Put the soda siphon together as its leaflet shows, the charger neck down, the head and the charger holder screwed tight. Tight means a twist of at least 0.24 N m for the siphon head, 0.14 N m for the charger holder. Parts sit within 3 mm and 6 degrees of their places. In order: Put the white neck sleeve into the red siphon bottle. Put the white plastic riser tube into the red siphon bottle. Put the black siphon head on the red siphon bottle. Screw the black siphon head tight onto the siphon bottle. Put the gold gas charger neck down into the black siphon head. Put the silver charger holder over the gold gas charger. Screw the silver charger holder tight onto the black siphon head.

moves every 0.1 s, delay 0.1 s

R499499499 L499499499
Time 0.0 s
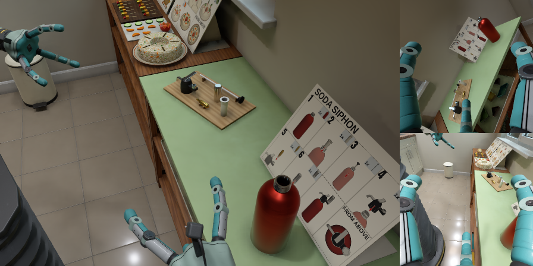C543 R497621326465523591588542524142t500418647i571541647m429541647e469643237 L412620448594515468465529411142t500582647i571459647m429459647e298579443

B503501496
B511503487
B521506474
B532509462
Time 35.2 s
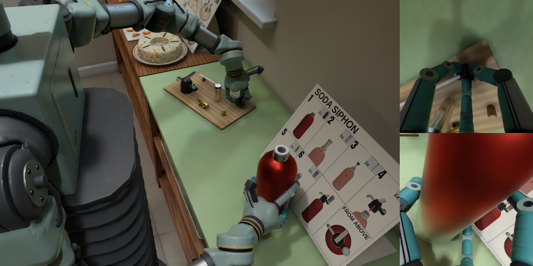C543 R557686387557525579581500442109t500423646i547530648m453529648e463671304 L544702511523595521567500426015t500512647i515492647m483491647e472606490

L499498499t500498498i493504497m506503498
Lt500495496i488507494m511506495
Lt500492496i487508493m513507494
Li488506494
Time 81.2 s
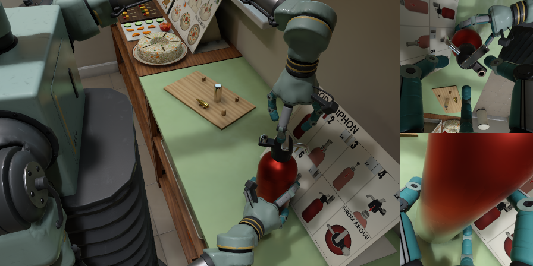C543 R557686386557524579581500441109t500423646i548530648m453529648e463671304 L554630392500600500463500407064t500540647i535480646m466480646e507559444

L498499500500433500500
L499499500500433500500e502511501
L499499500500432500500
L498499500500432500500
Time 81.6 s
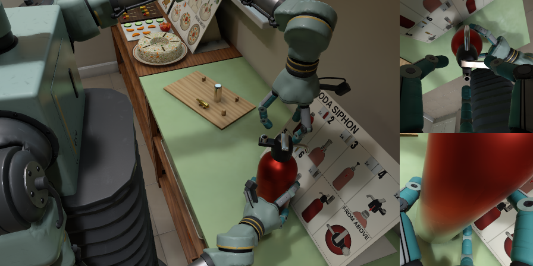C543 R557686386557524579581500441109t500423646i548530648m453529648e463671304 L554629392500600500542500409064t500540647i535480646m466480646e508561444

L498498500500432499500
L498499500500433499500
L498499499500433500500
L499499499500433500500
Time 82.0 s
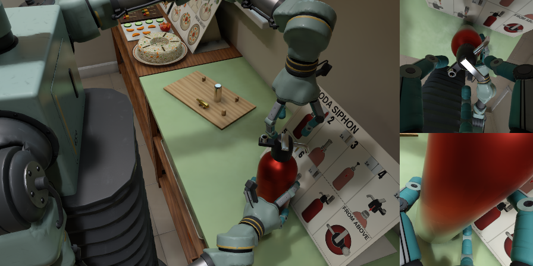C543 R557686386557524579581500441109t500423646i548530648m453529648e463671304 L554629392500600500595500470064t500540647i535480646m466480646e508564445

L499499499500432500500
L499499500500432500500
L498499500500432500500
L498499500500433500500
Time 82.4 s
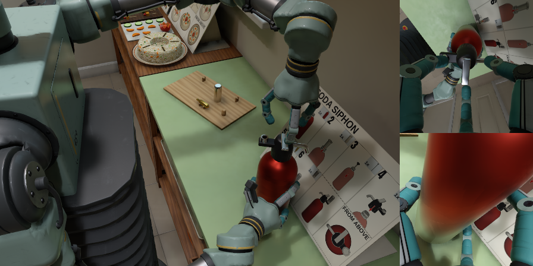C543 R557686386557524579581500441109t500423646i548530648m453529648e463671304 L554630392500600500587500549064t500540647i535480646m466480646e508567446

L498505500500434500500e502519501
L499513500500438500500
L499523500500454500500
L499530500500472500500
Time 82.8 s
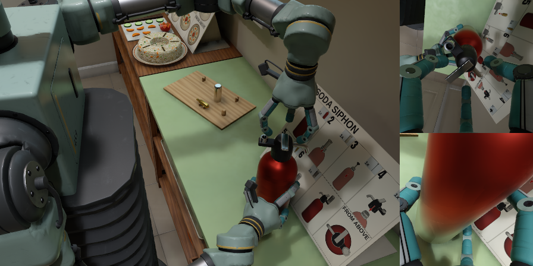C543 R557686386557524579581500441109t500423646i548530648m453529648e463671304 L554632392500600500527500596064t500540647i535480646m466480646e509572446

L498533500
L498531500500496499500t500496500i497502500m503502500
L498521500500498499500t500495500i496502500m504502500
Lt500495500
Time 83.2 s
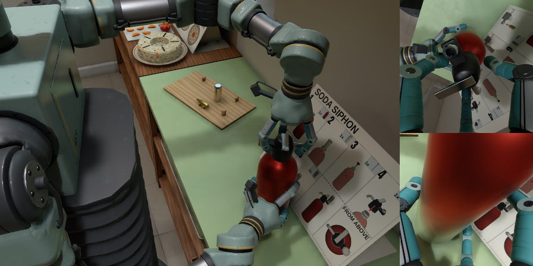C543 R558686386557524579581500441109t500423646i548530648m453529648e463671304 L554644392500600500511500599061t500538647i534481646m467481646e509581447

L499501500t500495500i496502500m504502500
Lt500495500i496502500m504502500
Lt500495500i496502500m503502500
L499499500t500495500i496502500m503502500
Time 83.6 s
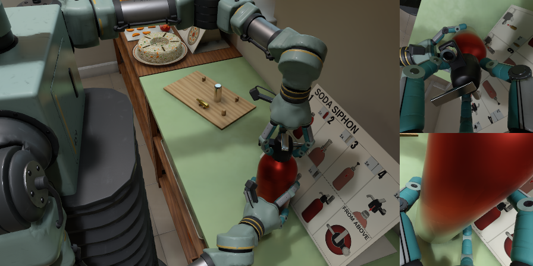C543 R557686386557524579581500441109t500423646i548530648m453529648e463671304 L554645392500600500510500600050t500532647i529483646m471483646e509583447

L499499500500501500500t500495500i496502500m503502500
L498499500500504500500t500499500i500501500m500501500
L498499500500516500500t500490496i488507496m511507496
L498499500500532500500t500481492i477514489m523513489
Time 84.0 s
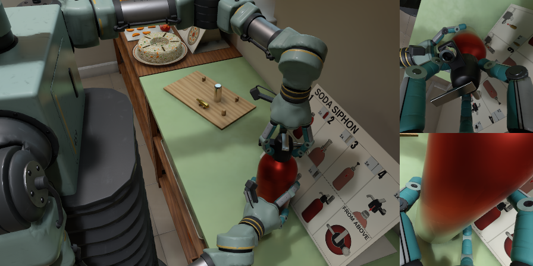C543 R557686386557524579581500441109t500423646i548530648m453529648e463671304 L554645392500600500513500599047t500530647i527483647m472484646e509583447

L499499500500549500500t500474488i470519483m531517483
L499499500500560500500i472518484
L499499499500566500500t500476489m530516484
L498499499500569500500
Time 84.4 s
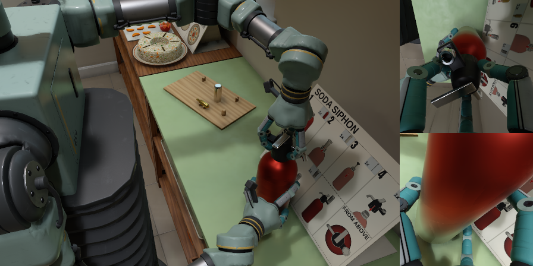C543 R557686386557524579581500441109t500423646i548530648m453529648e463671304 L554646392500600500566500575043t500528646i525484646m473485646e509580447

L498499500500570500500i473518484
L498499500500570500500
L498499500500569500500
L498499500500569500500
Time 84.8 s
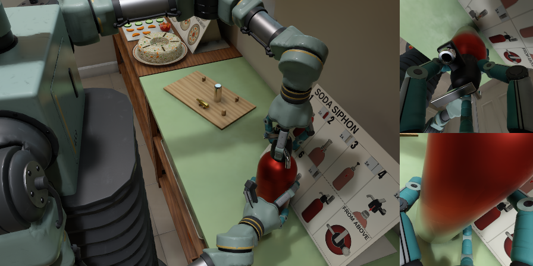C543 R557686386557524579581500441109t500423646i548530648m453529648e463671304 L554646392500600500600500501043t500528646i525484646m473485646e509576446

L499499500500569500500
L498499500500570500500
L498499500500570500500
L498499500500570500500
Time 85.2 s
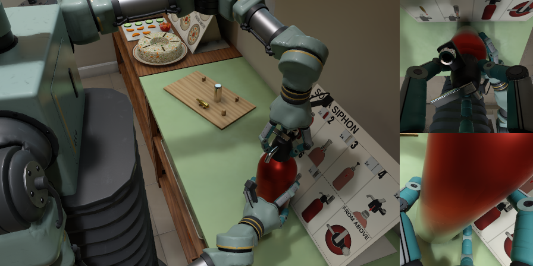C543 R557686386557524579581500441109t500423646i548530648m453529648e463671304 L554646392500600500567500426043t500528646i525484646m473485646e509572445

L498499501500569500500
L499499501500568500500
L499499501500563500500
L499499501500556500500
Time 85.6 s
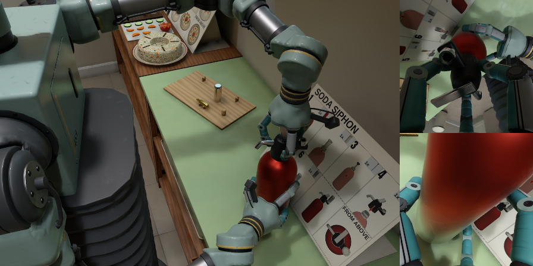C543 R557686386557524579581500441109t500423646i548530648m453529648e463671304 L554646392501600500490500400043t500528646i525485646m474485646e509569444

L499499501500545500500
L499499501500535500500
L499498500500528500500
L499498500500525501500
